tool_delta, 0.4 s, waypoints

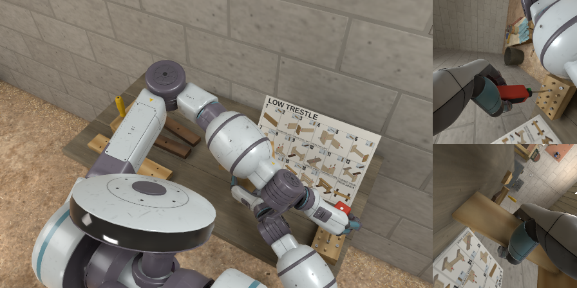R 70 1095 784, 23 1 97, -97 2 23, 24, tips 22 28 150, 30 80 151, 7 66 151. L 314 985 539, 51 70 50, -70 0 72, 35, tips 21 -30 153, 29 -85 154, 6 -86 154. Base. Camera 1222, -3 77 64, 100 4 0

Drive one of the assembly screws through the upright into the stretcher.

R500500500500499499485t504543486i499486497m500490496 L452501453500500500485t506450479i500534487m501518493 B500500500
